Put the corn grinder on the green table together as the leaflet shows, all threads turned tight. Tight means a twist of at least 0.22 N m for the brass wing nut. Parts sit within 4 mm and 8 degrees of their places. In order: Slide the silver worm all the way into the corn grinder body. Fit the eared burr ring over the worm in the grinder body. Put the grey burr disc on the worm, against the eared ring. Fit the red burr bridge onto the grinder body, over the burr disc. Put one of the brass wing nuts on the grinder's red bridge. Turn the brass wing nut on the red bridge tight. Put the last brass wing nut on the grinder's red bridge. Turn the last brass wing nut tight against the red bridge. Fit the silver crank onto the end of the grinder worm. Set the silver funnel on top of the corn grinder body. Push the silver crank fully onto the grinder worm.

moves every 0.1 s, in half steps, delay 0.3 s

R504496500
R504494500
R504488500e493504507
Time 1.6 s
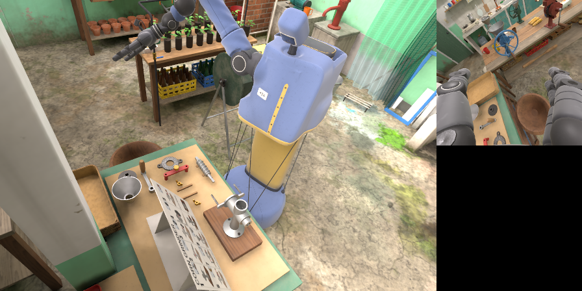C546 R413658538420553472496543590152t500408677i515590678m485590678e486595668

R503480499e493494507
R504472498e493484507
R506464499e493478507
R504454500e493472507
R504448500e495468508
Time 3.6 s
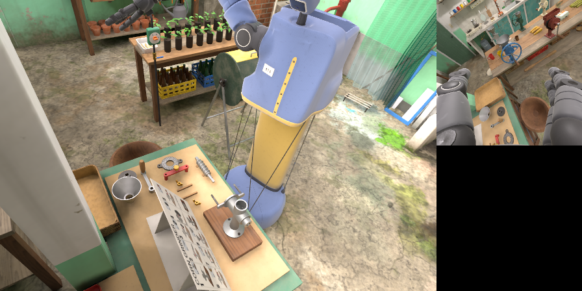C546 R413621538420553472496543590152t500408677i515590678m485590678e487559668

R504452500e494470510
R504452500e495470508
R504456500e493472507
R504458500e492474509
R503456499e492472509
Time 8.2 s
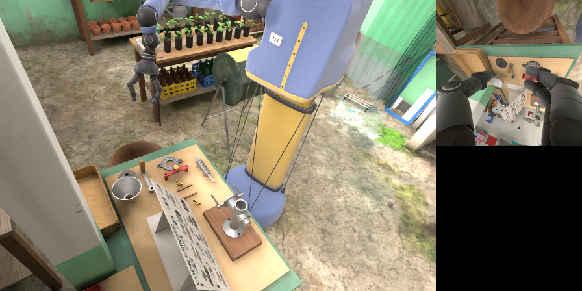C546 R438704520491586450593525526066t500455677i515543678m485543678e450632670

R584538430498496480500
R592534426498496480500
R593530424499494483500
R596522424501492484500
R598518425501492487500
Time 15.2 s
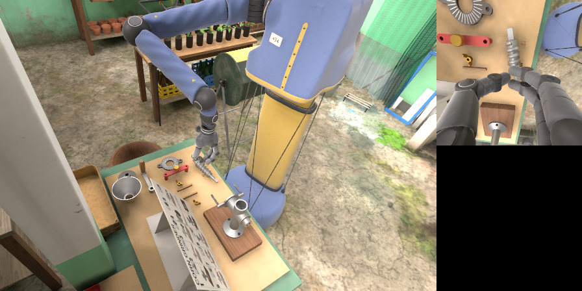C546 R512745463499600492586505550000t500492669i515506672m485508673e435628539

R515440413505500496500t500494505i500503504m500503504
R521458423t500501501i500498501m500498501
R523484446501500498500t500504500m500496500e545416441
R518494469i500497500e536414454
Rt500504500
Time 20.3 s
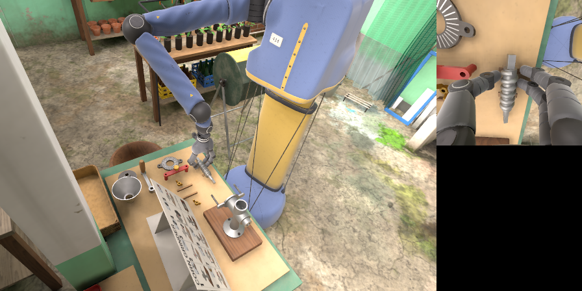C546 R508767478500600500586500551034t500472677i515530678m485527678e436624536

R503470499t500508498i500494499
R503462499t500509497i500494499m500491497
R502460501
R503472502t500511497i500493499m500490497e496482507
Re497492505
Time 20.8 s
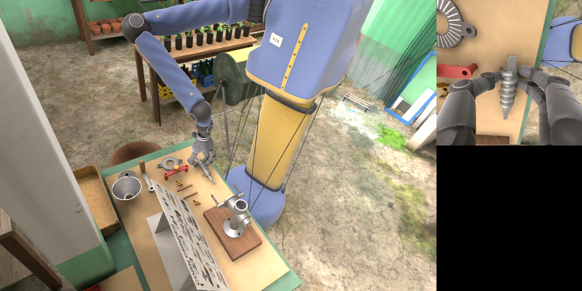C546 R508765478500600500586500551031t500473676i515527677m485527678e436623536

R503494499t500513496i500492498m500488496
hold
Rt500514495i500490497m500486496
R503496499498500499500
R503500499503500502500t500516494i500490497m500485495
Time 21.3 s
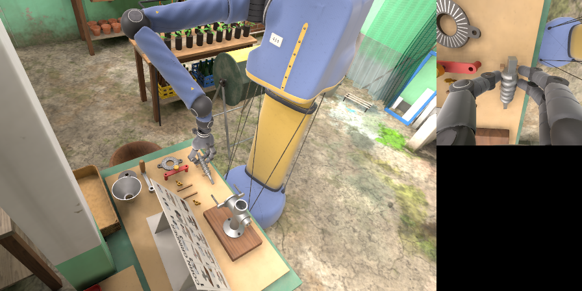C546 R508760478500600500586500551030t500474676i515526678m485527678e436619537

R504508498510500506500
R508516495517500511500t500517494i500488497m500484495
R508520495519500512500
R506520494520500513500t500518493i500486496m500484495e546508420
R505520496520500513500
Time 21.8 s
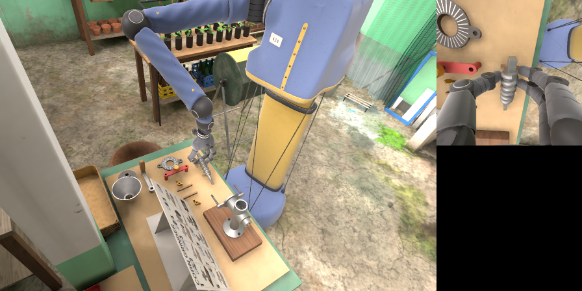C546 R508761478498600503586500551029t500474676i515526678m485526678e437620533

R505514496514500511500t500519493i500485495m500483495
R504506500507500507500
Rt500520492i500484494
R502500501502500501500
R502500501
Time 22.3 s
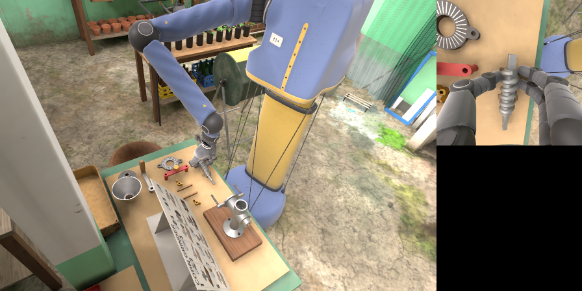C546 R508766477489598519586500551028t500476676i515526678m485525677e447622515

hold
hold
Rt500510497i500492498m500491498
Rt500501500i500500501m500500501
Rt500499500i500501500m500502500
R503500499497500501500t500498500i500503500m500503500
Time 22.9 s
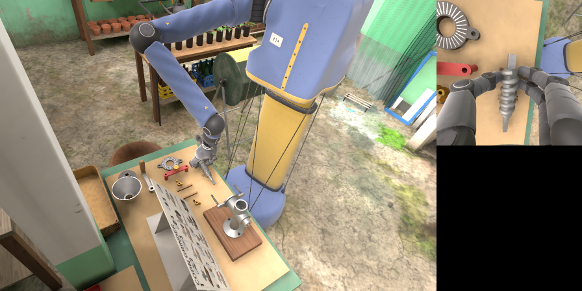C546 R508766477488597520586500551027t500476676i515526678m485524677e448622514

R508500495489500495500t500497499i500504499m500505500
R511500490480500487500t500494500i500506500m500508501
R510500488473500483500t500493500i500504500m500508501
R510498488470500483500m500508501
R508496491480500490500t500497500
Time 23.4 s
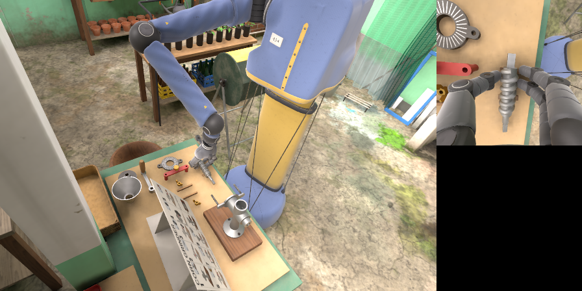C546 R509766477490598517586500551034t500471676i515529678m485527677e447622516

Rm500501500
Rm500499500
Rm500498500
Rt500503500i500496500m500496500
R500496500t500504500i500495500m500495500
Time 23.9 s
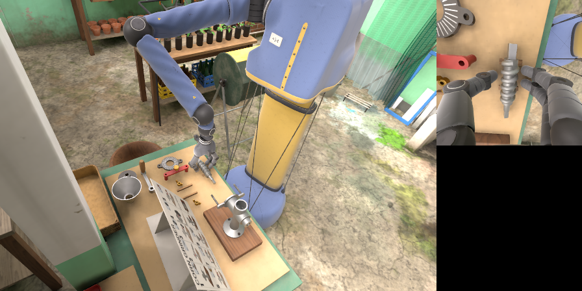C546 R510767474500600500586500551047t500465676i515533678m485536678e439624531

R501496498500502500500m500495500
Rt500504500i500495500m500495500
Rt500504500i500501500m500495500
Rt500504501i500501500m500495500
Rt500504501m500500499
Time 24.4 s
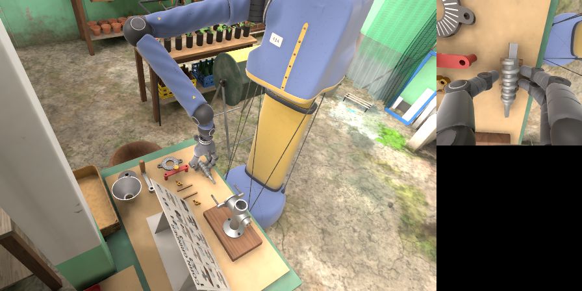C546 R510766473500600500586500551039t500468676i515530678m485530678e438624532

Rt500501501
Rt500507497i500493498m500492498
Rt500515494i500487496m500485496
Rt500521491i500482494m500480494
Ri500483495
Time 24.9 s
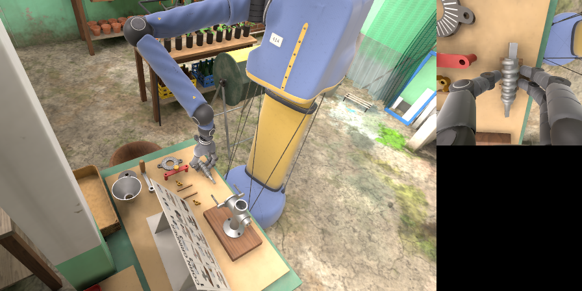C546 R510766473500600500586500551035t500473677i515530678m485529678e438624532

Rt500520492m500481494
R503494499
R503492499
hold
hold
hold
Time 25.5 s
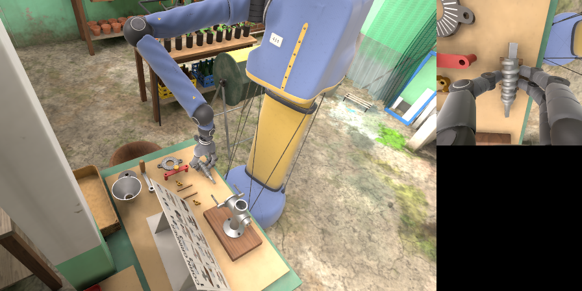C546 R510766473500600500586500551030t500475676i515527677m485527678e438625532

R503480499
R503466499e495474504
R503458499
R503458502
R503472502
hold
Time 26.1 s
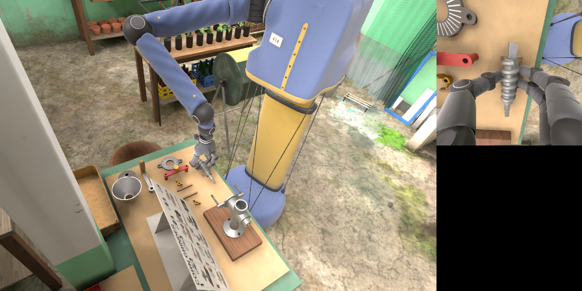C546 R510763473500600500586500551030t500474676i515527677m485527678e438622531

hold
hold
hold
hold
hold
R504496500
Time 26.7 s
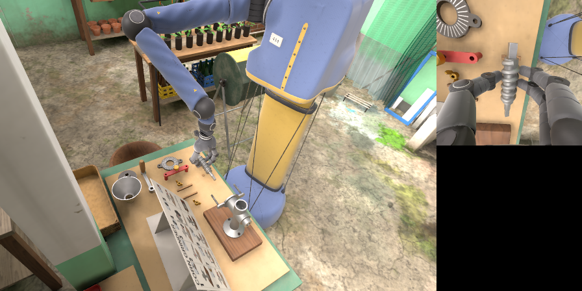C546 R510759473500600500586500551030t500474676i515527677m485527678e438618532

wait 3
R504472498
R506450490496500500500
R513436461488500497500
R523438434483500496500e502468497
R527440413490500501500
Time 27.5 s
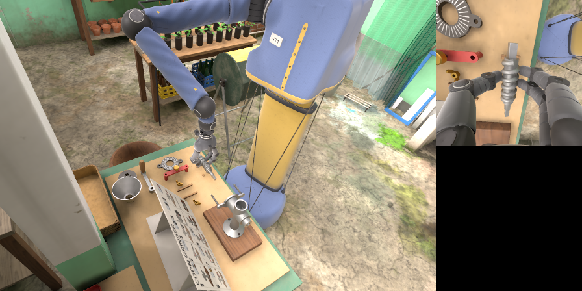C546 R511756472500600500586500551030t500474676i515527677m485527678e438618532

R528444404500500504500
R521440404508500503500
R512432406511500498500
R510434414509500496500
R513442416504500493500e534468453
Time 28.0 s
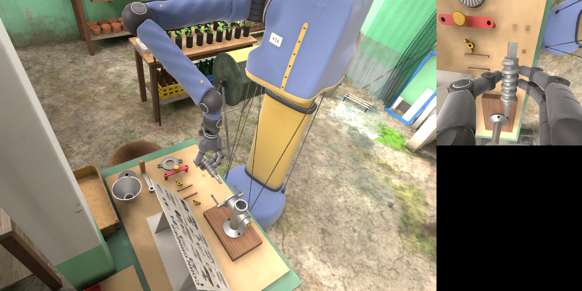C546 R516741453500600493586504551030t500475676i515527677m485527678e442609524

R522462429e531484458
R524480444e528498463
R519494470
hold
hold
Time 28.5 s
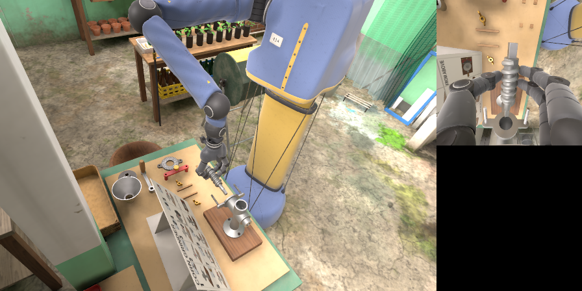C546 R519729432504600500586497551030t500474676i515527677m485527678e451600509

hold
hold
R510494492
R517496480499498502500
R526496467
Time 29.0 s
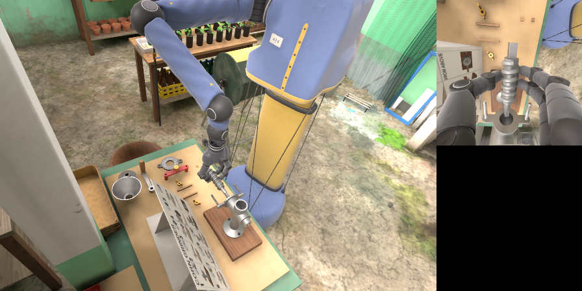C546 R520729429504600499586497551030t500474676i515527677m485527678e453600506

R530496457498500503500
R534494450
R534494450
R532494454
R529494459e533502467
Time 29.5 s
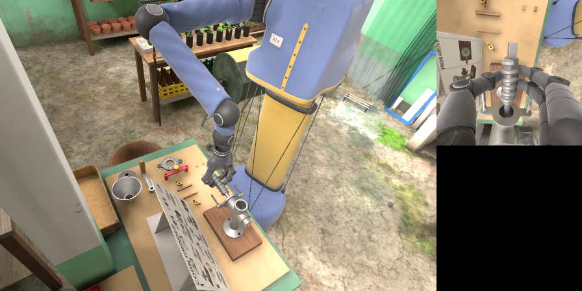C546 R525729421502600499586499551030t500474676i515527677m485527678e458601500

R523494467e526500474
R520496472e524504477
R516496479e513506487
R513496487e511504490
hold
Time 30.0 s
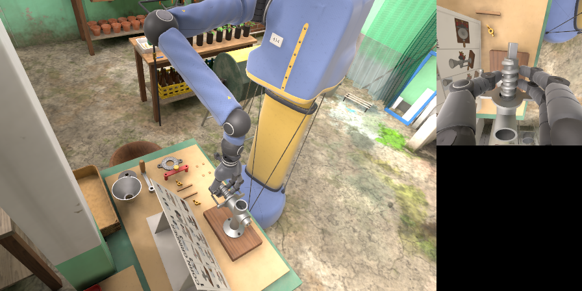C546 R531729410502600499586499551030t500474676i515527677m485527678e467601491

hold
R503494499
hold
R504498500t500516494i500488497m500486496
Rt500505498i500496499m500495499
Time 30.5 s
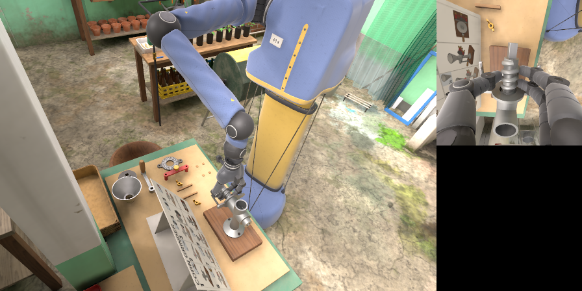C546 R533729408502600498586499551030t500474676i515527677m485527678e470601488

R503496502t500499500i500501500m500501500
Rt500498500i500502500m500502500
Rt500498500i500503500m500504500
R503496499t500498500i500503500
Ri500502500
Ri500500499
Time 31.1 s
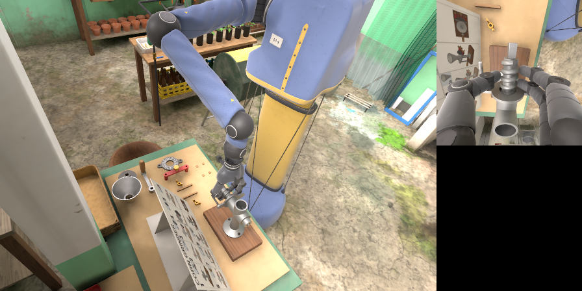C546 R533729408502600498586499551034t500471676i515529678m485528678e469602488

Rt500499500i500499500
Rt500498500i500500501m500501500
R501498503i500501501
R499498509
R495498516t500499500
R493498519
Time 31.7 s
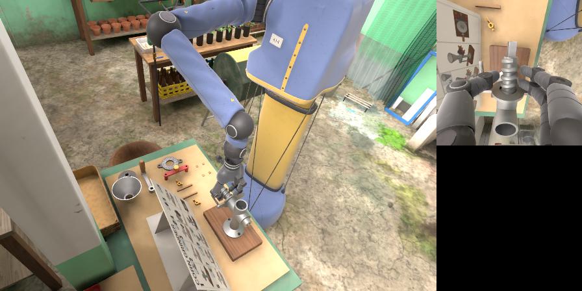C546 R533728408502600498586499551040t500468676i515531678m485531678e469601488

R493496519
R497496512
R500498504
hold
hold
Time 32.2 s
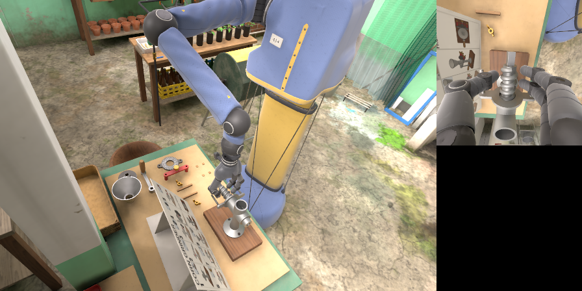C546 R531728412502600498586499551042t500467676i515531678m485531678e466601491

R501500503498500499500t500504500i500496500m500496500
R497504505496500500500i500495500m500495500
Rt500505500i500495500m500495500
Rt500504500i500501500m500495500
Rt500501500i500499500m500499500
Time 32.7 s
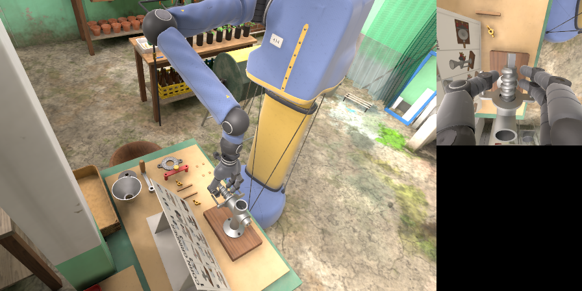C546 R530729412502600497586499551038t500469676i515530678m485530678e466602492

R506498499502502501500t500508498i500493498m500493498
R507496493506500502500t500516495i500486496m500487496
R510494488508500503500t500522491i500482494m500482493
R513494483506500502500m500483494
R513496483503500502500t500521492i500482495m500482494
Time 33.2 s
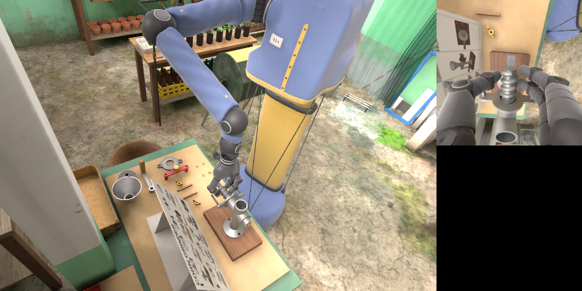C546 R530729412502600497586500551032t500472676i515527678m485527678e465602493

R513496483m500481494
R512496484
R511496490
hold
R503496499
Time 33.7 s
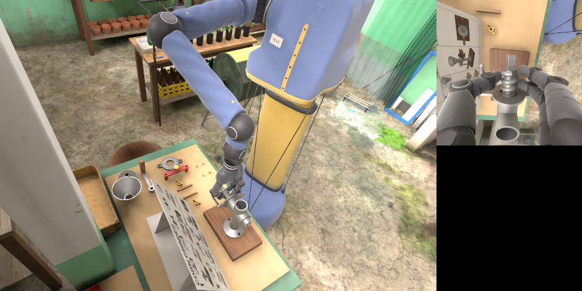C546 R532729408501600501586499551030t500474676i515526678m485526678e470602488

hold
Rt500516495i500486496m500486496
R503494502t500505499i500495499m500495499
R503490502t500499500i500501500m500501500
R501476503t500498500i500502500m500502500
R496462510t500498500i500503500m500503500
R483466534t500497500i500503500m500503500e469474530
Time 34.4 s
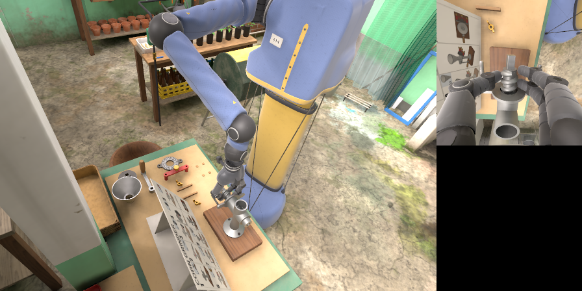C546 R533729407501600501586499551031t500473676i515526678m485526678e471602487

R469484561i500503500e451484547
R455498578t500497500m500502500e441494560
R453506577500504500500
R462510556500524500500
R471512527500544500500
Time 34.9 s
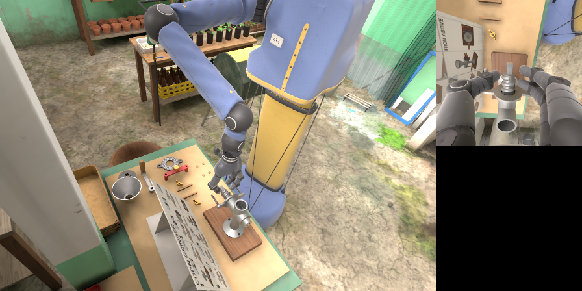C546 R529723414501600500586499551039t500469677i515530678m485530678e466597493

R480516509502554501500e487524513
R484516499502554501500e499492502
R491512492501546503500e507484493
R499506487499534502500e508498491
R505502492500518500500
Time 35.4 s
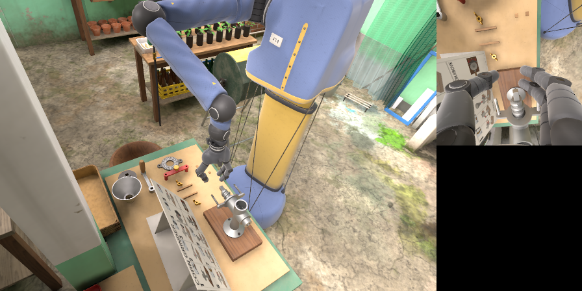C546 R519726426501600500596499527041t500467677i515531678m485531678e455600504

hold
hold
hold
R513498483
R524498466500502500500
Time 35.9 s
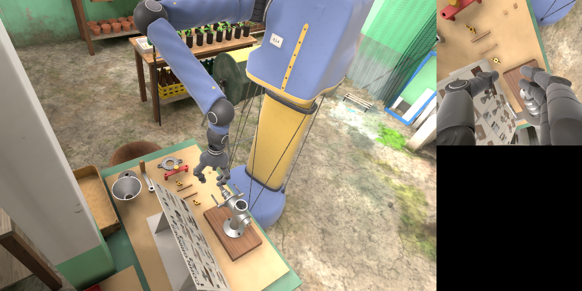C546 R517728424500600500600500501041t500467677i515531678m485531678e457598502

R529498459
R525498464m500502500
R518498471
R513498480
R509498489
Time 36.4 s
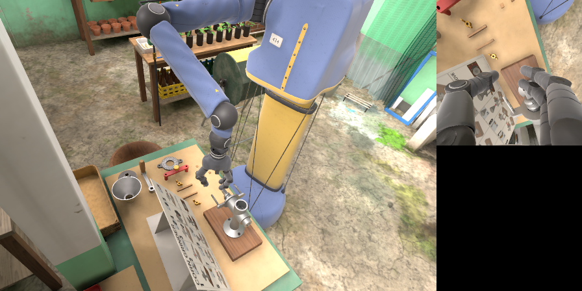C546 R521728419500600500600500500041t500467677i515531678m485530678e460599498

R506498494499502502500m500503501
Rm500505501
hold
Rm500506501
Rm500507501
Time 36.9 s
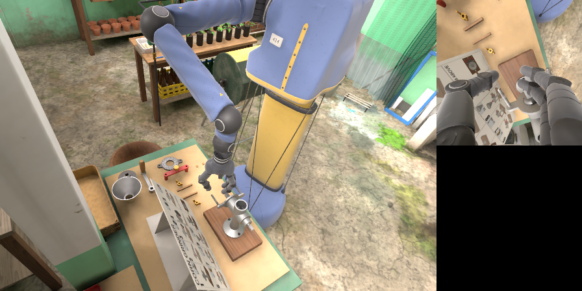C546 R523728415500600500600500500040t500467677i515531678m485529677e463600495

hold
Rm500508502
Rm500509502
Rt500499500i500501500m500510502
R500494507t500490500i500510500m500520501
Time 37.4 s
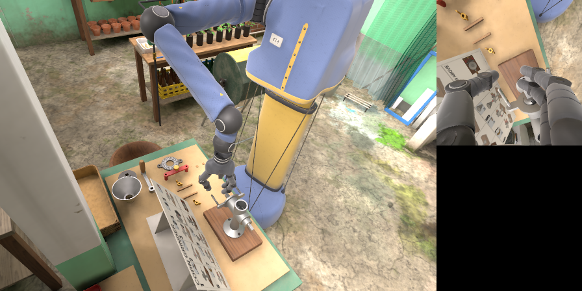C546 R523728415500600500600500500040t500467677i515531678m485529677e463600494

R491488522t500482500i500518500m500531500
R475474543498494503500t500479500i500521500m500536498
R461460561496484510500m500514499e463454547
R448476578495472516500m500499500
R439512585494466520500m500492501
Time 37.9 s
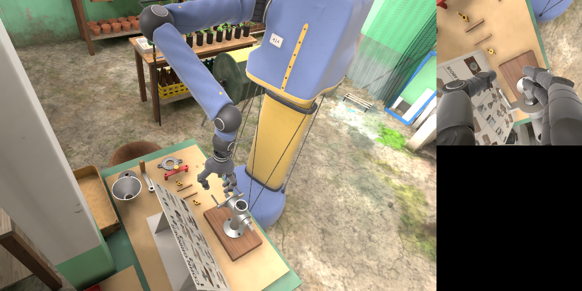C546 R522727416500600500600500500061t500459677i515539679m485545679e462599496

R433542590494462520500
R430548588495458518500m500497500e456502562
R430546588495454516500
R425540588496450514500
R422532590500448507500e435510617
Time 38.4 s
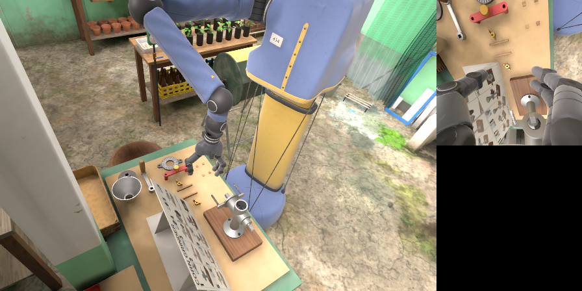C546 R507727436488599493596514524088t500444677i515554678m485556678e451592511

R419522591506448499500e436506630
R417514589514452492500e444494633
R418508588523456486500e456502617
R426514579527460484500e464530601
R437520566524462484500e475532577
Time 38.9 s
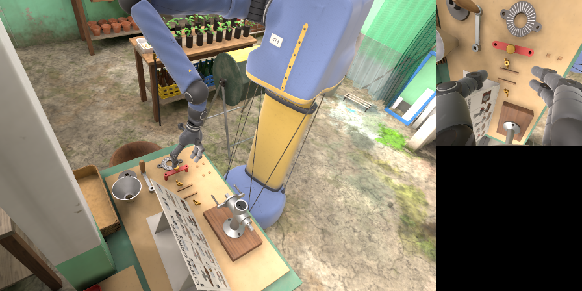C546 R487737459485598485574521563088t500444677i515554678m485555678e436593537

R457534549519468488500e486540541
R478534527510474495500e492548521
R495522508506484499500e494542513
R502512504
hold
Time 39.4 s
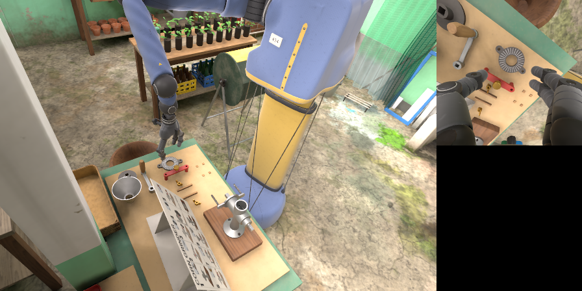C546 R469743479501600501548499588088t500444677i515554678m485555678e428598560

hold
R504512500t500502500i500499500m500498500
R504528500t500505500i500495500m500495500
R504546500500498500500m500495500
R506556502t500505500i500495500m500495500
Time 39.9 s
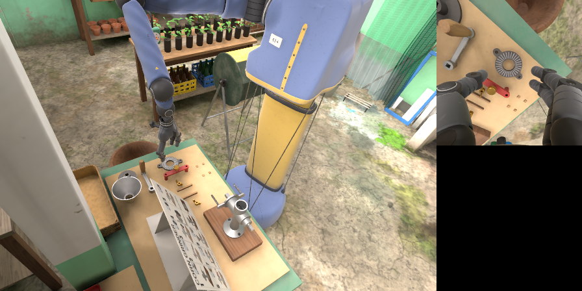C546 R468746480501600503542497591088t500444677i515554678m485555678e428603561

R506560502t500502500i500499500m500498500
R506554502499498502500t500508499i500495499m500494499e503538492
R506544502t500502500i500498500m500498500e503528492
R504534500t500507500i500494500m500494500e503520492
R503524502t500497500i500501500m500501500
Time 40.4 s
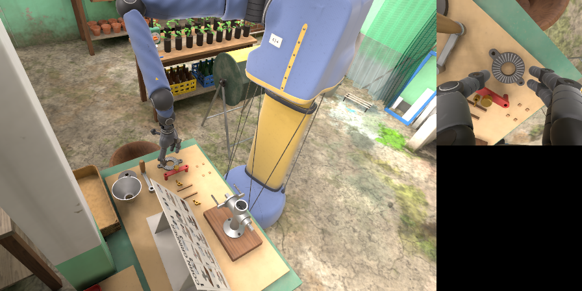C546 R468759480502600504541496591077t500450677i515549678m485549678e428612558

R502510501i500501500m500501500
R502510504
Rt500495501i500501500
Ri500501500
Rt500495502
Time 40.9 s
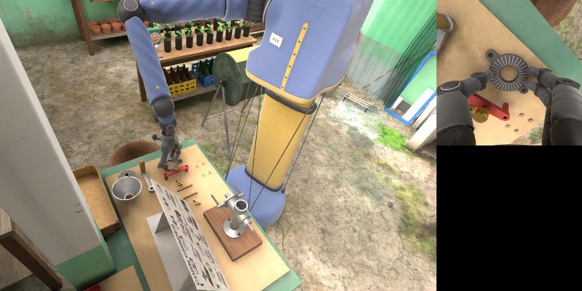C546 R469766480500600502540498591069t500454676i515546678m485546678e429616556

Rt500502502
R503500502t500506500i500497500m500498500
R503494502t500509499i500496500m500496500
Ri500495500m500495500
Rt500507499
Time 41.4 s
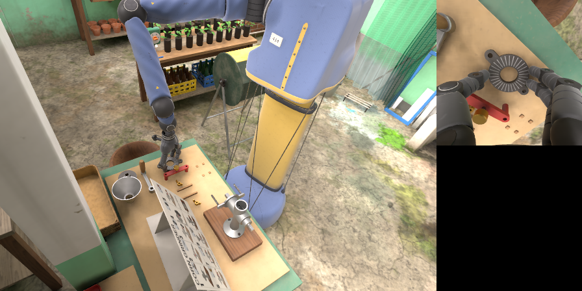C546 R468767480501600502540498592077t500449677i515548678m485548678e429616556

hold
R503498502
hold
hold
hold
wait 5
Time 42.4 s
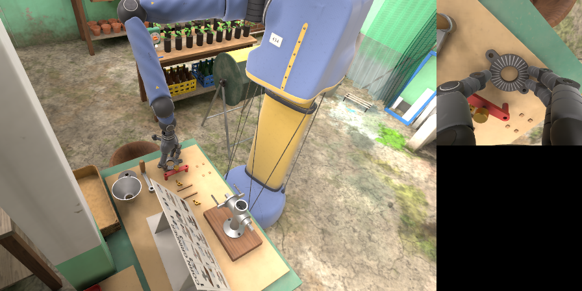C546 R468766480501600503540497591071t500452676i515546678m485545678e429616556

hold
R503496502
hold
Rt500506500i500496500m500496500
Rt500506500i500496500m500496500
Rt500507500i500495500m500495500
Rt500508499i500494499m500494499
Rt500508499i500494499
Ri500494499m500494499
Rt500505499i500493499m500493499
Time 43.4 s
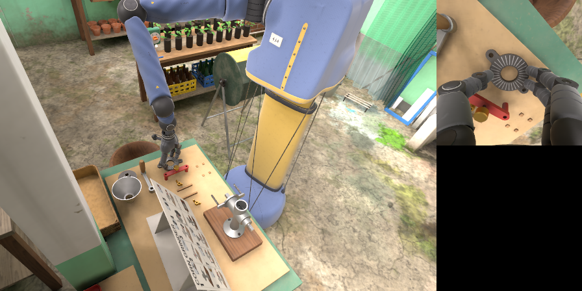C546 R468766480501600503540497591063t500457676i515543678m485543678e429616556

Rt500506499
Rt500507499i500492499m500492499
R502498501
Rt500508499i500491499m500491499
hold
Rt500510498i500490498m500490498
hold
Rt500512498i500489498m500489498
Rt500513497
R504494500
R504490500t500515497i500487498m500487498
R503478499
R502468501t500517496i500486497m500486497
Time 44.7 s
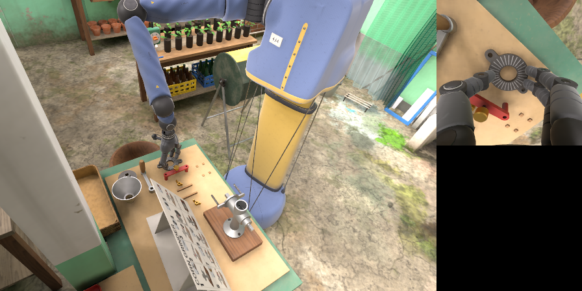C546 R468766480501600502540498591058t500460676i515541678m485541678e429616557

R503474502
R503486502
Rt500519495i500485496m500485497
hold
hold
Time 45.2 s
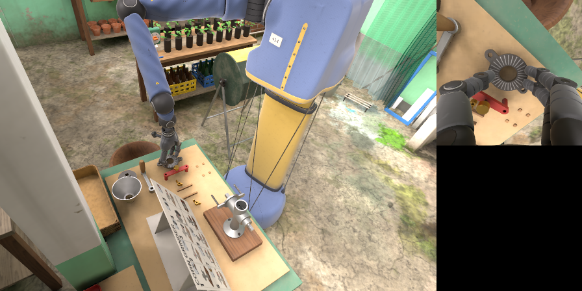C546 R469762481501600503540497591058t500460676i515541678m485541678e428613558

hold
R504476500498500499500
R512458503497500498500
R542450520484500492500
R578458538471500486500
R598480548461500483500
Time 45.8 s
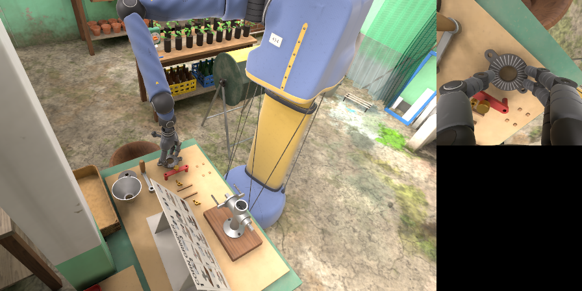C546 R469761481501600503540497591058t500460676i515541678m485541678e428612558

R603498539458502480500e489546645
R593502514457502482500e498554627
R584494487456502484500e505558608
R571484460454502487500e509558586
R560474439453504489500
